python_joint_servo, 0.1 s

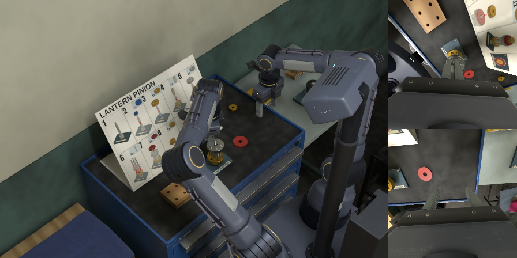R joints 6 11 13 100 -23 73 14, 416 -247 121, 0 0 -100, 0 -100 0, 65. L joints -5 38 45 85 -39 86 112, 435 12 137, 0 0 -100, 82 -58 0, 6. Torso joints 535. Base. Camera -466 896 1504, 52 -47 -72, -69 -72 -3
right.servo_j([0.100, 0.193, 0.222, 1.743, -0.407, 1.277, 0.250])
right.gripper.move(0.065)
left.servo_j([-0.094, 0.658, 0.794, 1.484, -0.685, 1.494, 1.959])
left.gripper.move(0.006)
torso.move(0.535)
base.move(0.000, 0.000, 0.000)

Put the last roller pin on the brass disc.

left.servo_j([-0.085, 0.667, 0.781, 1.524, -0.695, 1.447, 1.969])
left.gripper.move(0.000)
